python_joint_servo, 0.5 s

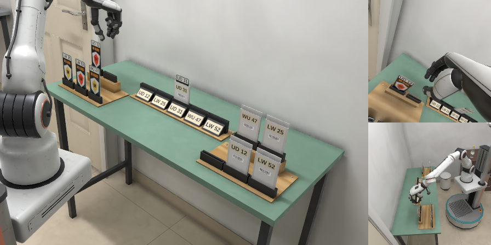R joints -24 32 72 -52 57 45, 790 224 246, 7 -3 -100, 95 -32 8, 24, tips 21 44 176, 34 89 177, 9 89 178, -14 57 94, -30 55 85. Torso joints 492. Base. Camera -580 -690 770, 81 32 -50, 39 -92 5
arm.servo_j([-0.413, 0.565, 1.252, -0.901, 0.999, 0.777])
arm.gripper.move(0.024)
arm.move_thumb(0.021, 0.044, 0.176)
arm.move_index(0.034, 0.089, 0.177)
arm.move_middle(0.009, 0.089, 0.178)
arm.move_ring(-0.014, 0.057, 0.094)
arm.move_little(-0.030, 0.055, 0.085)
torso.move(0.492)
base.move(0.000, 0.000, 0.000)

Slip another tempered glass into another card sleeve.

arm.servo_j([-0.495, 0.710, 1.087, -0.942, 1.070, 0.824])
arm.move_middle(0.010, 0.090, 0.178)
